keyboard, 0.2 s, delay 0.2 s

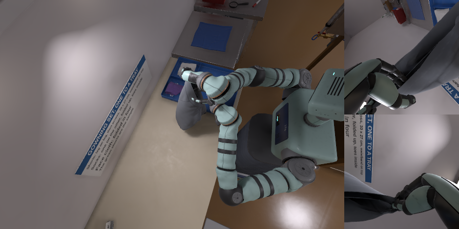R 15 569 432, 0 58 82, -97 -21 15, 0, tips 15 34 105, 18 41 105, 4 36 104. L 40 676 383, -91 26 31, -32 3 -95, 30, tips 13 -18 105, 18 -61 106, 4 -60 106. Base. Camera 1213, -9 92 39, 100 10 0

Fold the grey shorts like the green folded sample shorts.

L> a6 f1 q2
